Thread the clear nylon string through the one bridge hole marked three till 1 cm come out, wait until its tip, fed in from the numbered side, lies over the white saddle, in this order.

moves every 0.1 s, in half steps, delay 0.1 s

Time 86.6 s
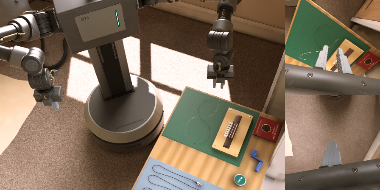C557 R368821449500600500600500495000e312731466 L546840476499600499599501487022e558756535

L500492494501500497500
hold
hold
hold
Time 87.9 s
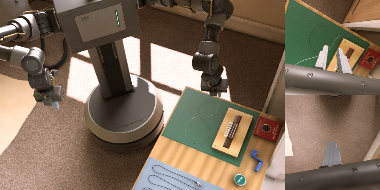C557 R368821449500600500600500495000e312731466 L543849469518597515596486476022e544755514

L501546489523514475500
L506544492523514473500
L507542496523514473500
L508538499523514475500
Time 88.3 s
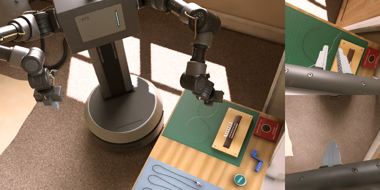C557 R368821449500600500600500495000e312731466 L543858467535590527590476465022e529761499

L510532503518512479500
L510528505514510485500
L511522507508506491500
L508518506
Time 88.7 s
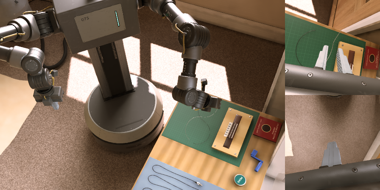C557 R368821449500600500600500495000e312731466 L545864467548581535584470455022e519770491

L506510504
hold
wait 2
L502504499500500500487
L504508501
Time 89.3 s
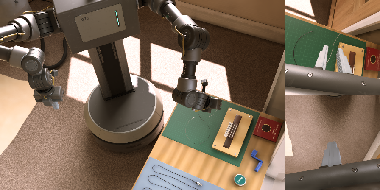C557 R368821449500600500600500495000e312731466 L546866468549580535583469454022e518773490

L507512502
L509514501
L510516503
L508516504
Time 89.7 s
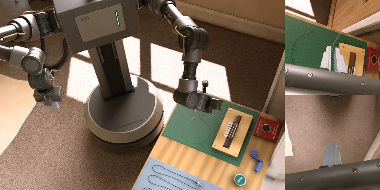C557 R368821449500600500600500495000e312731466 L547868468549580535583469454008e518775490

L506512504
L503508503
hold
hold
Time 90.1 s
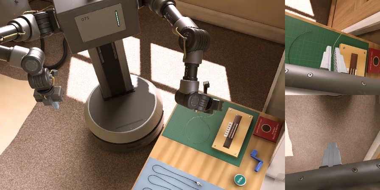C557 R368821449500600500600500495000e312731466 L548871469549580535583469454008e519776491

hold
L500500500500500500497
hold
hold
hold
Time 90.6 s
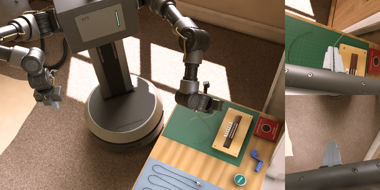C557 R368821449500600500600500495000e312731466 L548871469549580535583469454001e519777491

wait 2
L499494496500502500496
L496490493499504503500
L491488486498506505500
L488488485497510510500
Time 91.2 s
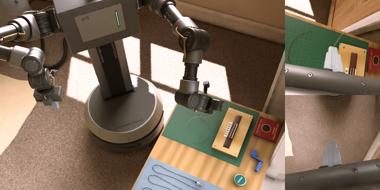C557 R368821449500600500600500495000e312731466 L548870468549580534583469453000e519776491

L488488483494516515500
L488488483493522517500
L488492485492524520500
L486492484491526522500
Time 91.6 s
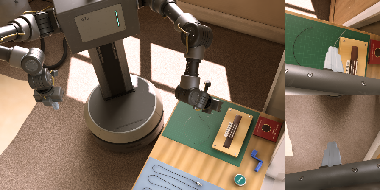C557 R368821449500600500600500495000e312731466 L546868465545585527580474446000e522771493

L488494485490528527500
L488494485490530527500e554482541
L491496486490532527500e560496545
L490496484490532527500e561504549
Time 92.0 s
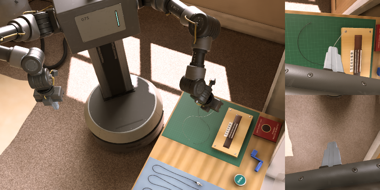C557 R368821449500600500600500495000e312731466 L544867462535593514573483433000e531766499

R500500500 L491498486490532527500e557506548
L491500486490530527500e552510548
L491500486490530527500e547514543
L494500487490530527500
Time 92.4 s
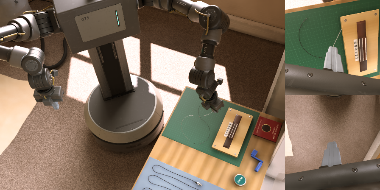C557 R368821449500600500600500495000e312731466 L542866459520598502559489420000e541767508

L494500487490532527500
L494502487490532527500
L494502487490530527500
L494504487488530527500
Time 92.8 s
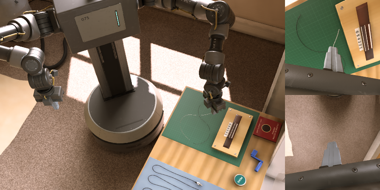C557 R368821449500600500600500495000e312731466 L540866457503600494543493410000e548769515

L494504487488530527500
L494504487490532527500
L495504487490532527500
L495504487490532527500
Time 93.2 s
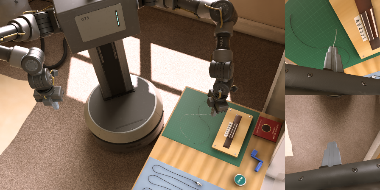C557 R368821449500600500600500495000e312731466 L539867454483598488526493404000e552772519

L497506486489530525500
L497506486489528525500
L498508488491528524500
L498508488491526522500
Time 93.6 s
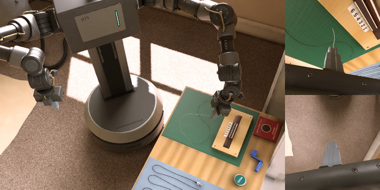C557 R368821449500600500600500495000e312731466 L538868452465593487507489401000e552776518

L498510488492524520500
L501510489493520517500
L502514489495518516500
L506514487494516515500
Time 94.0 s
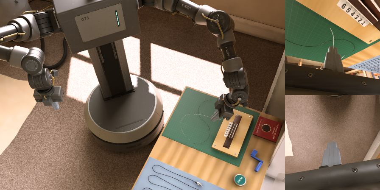C557 R368821449500600500600500495000e312731466 L538870449450586489492484402000e548781513

L509516489497510510500
L509516490498506505500
L506514494
L505512496
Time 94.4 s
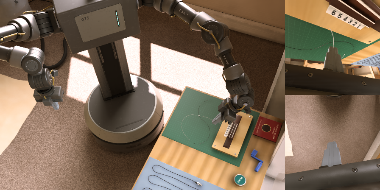C557 R368821449500600500600500495000e312731466 L540873447443582492486480403000e542788508

L503506497
hold
hold
hold
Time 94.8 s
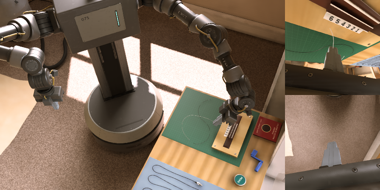C557 R368821449500600500600500495000e312731466 L540874446443582492486480403000e541790507

L497492503
L492486507
L491482510502494495500
L490480514503490490500
L493480515506484485500
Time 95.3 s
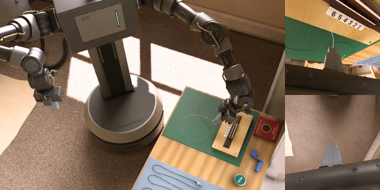C557 R368821449500600500600500495000e312731466 L539873447444582491487481403000e543787509

L494482515507480483500
L496486514509474478500
L501486515509472476500
L501488515510470473500
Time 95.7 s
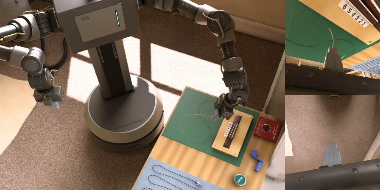C557 R368821449500600500600500495000e312731466 L538869450455589488498486401000e550780516

L503490516510468473500
L503492514510468473500
L505492513510468473500
L504494511510470473500
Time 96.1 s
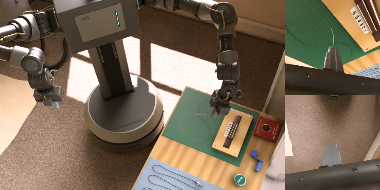C557 R368821449500600500600500495000e312731466 L539867453474596487516491402000e553775520

L505494513510468473500e487478486
L505496513510468473500
L506496513510468473500
L507498514512470473500
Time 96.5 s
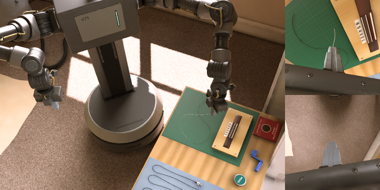C557 R368821449500600500600500495000e312731466 L540866455493599489535492407000e551771519

L507498514512468473500
L507498514512468473500
L506500513510468473500
L507500514510470473500
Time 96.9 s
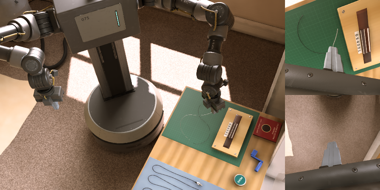C557 R368821449500600500600500495000e312731466 L541866458512599497553491416000e546770513

L507500514510470473500
L510502516512468473500e450502454
L510504516512468473500e443496452
L510504516510468473500e441498452
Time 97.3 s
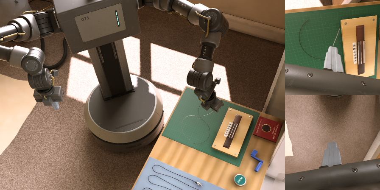C557 R368821449500600500600500495000e312731466 L543866461529595508567486427000e539770505

L510502516510470473500e443506456
L512504515509472476500e444508460
L512506515509474478500
L512506515508476480500
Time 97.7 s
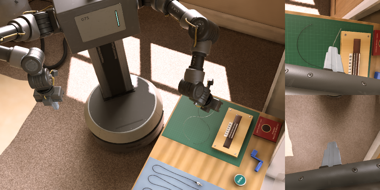C557 R368822449500600500600500495000e312731466 L544867464542588522578478441000e528771496

L510508516507480483500e465520478
L512510517506484485500e471514483
L512510515504488488500e476510487
L511510513502492493500
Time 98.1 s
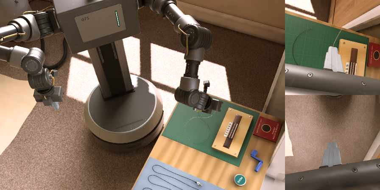C557 R368821449500600500600500495000e312731466 L547868467548582532582471451000e520775491

L508510512
L504506507501498497500
L501504504
hold
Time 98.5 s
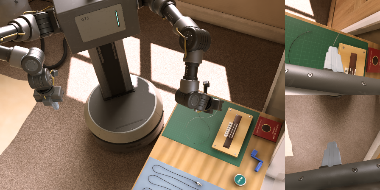C557 R368821449500600500600500495000e312731466 L548870469549580535583469454000e519776491

hold
hold
hold
hold
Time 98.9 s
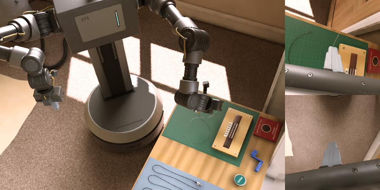C557 R368821449500600500600500495000e312731466 L548870469550579535583468454000e519777490

hold
hold
hold
hold
